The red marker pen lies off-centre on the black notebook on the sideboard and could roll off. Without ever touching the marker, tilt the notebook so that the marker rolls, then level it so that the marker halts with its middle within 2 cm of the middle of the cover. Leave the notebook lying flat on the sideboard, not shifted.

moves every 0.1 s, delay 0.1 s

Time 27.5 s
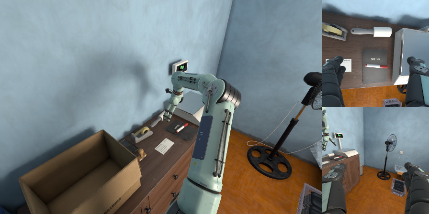C534 R623627238534510594594500466152t500408677i515590678m485590678e575538148 L519648468493595530554478581152t500598673i515404675m485403674e548561364

hold
hold
hold
hold
hold
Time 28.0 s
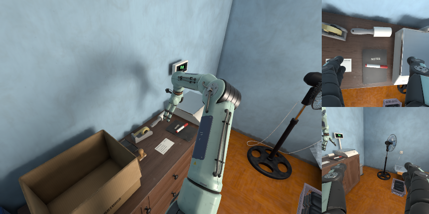C534 R623627238534510594594500466152t500408677i515590678m485590678e575538148 L519648468493595530554478581152t500598673i515404675m485403674e548561364

done
